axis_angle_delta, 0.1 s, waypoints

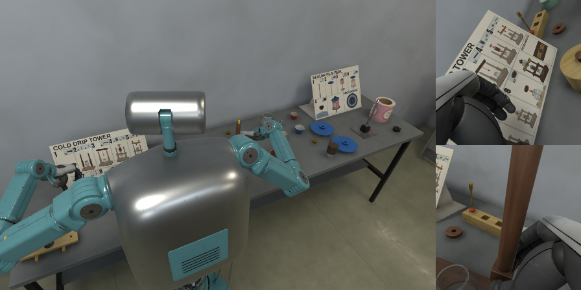R 352 -393 192, -8 54 -84, 99 15 0, 21, tips 15 27 124, 21 63 125, 5 64 125. L 403 340 222, 1 0 -100, -76 65 -1, 45, tips 15 -17 125, 21 -77 126, 4 -77 125. Base. Camera -526 133 1104, 68 -33 -65, -42 -91 2

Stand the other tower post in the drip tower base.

right position: -0.1 -0.1 -0.9; rotation: -0.48 -0.52 0.70 0.4; gripper: 0.7; thumb: 0.1 1.5 -0.4; index: 0.0 -0.9 -0.3; middle: 0.0 -0.5 -0.2
left position: 0.0 0.0 0.0; rotation: -0.54 0.84 0.02 0.5; gripper: 4.5; thumb: 0.0 0.0 0.0; index: 0.0 0.0 0.0; middle: 0.0 0.0 0.1
base: 0.0 0.0 0.0
